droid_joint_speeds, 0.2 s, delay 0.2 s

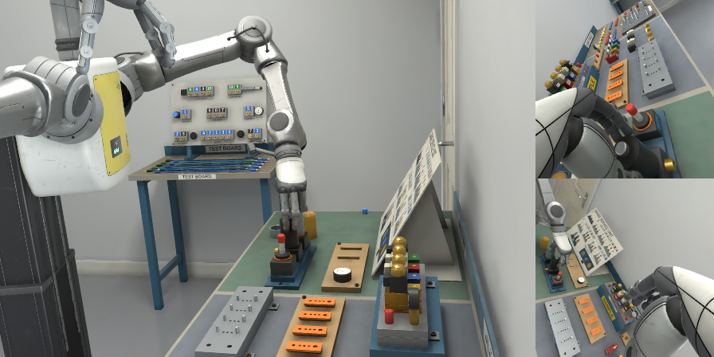R joints 156 134 -97 120 -65 107 -172, 264 -421 522, 0 0 -100, 94 34 0, 104, tips 9 -10 133, 25 112 135, 7 113 135, -11 113 131. L joints 100 40 -126 106 -26 7 114, 504 -17 119, -1 1 -100, -9 100 1, 46, tips 14 -20 134, 26 -82 136, 7 -82 136, -11 -44 71. Torso joints 810. Base. Camera 465 -1282 535, 0 97 -24, 100 -2 -8

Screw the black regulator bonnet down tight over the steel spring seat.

[0.00, -0.01, -0.01, 0.02, 0.00, -0.02, 0.02, 0.00, 0.000, 0.000, 0.000, 0.000, 0.000, 0.000, 0.000, 0.000, 0.000, 0.000, 0.000, 0.000, 0.07, -0.30, 0.08, 0.68, 1.59, -1.81, 0.53, 0.56, 0.000, 0.000, 0.000, 0.000, 0.000, 0.000, 0.000, 0.000, 0.000, 0.000, 0.000, 0.000, 0.005, 0.000, 0.000, 0.00]
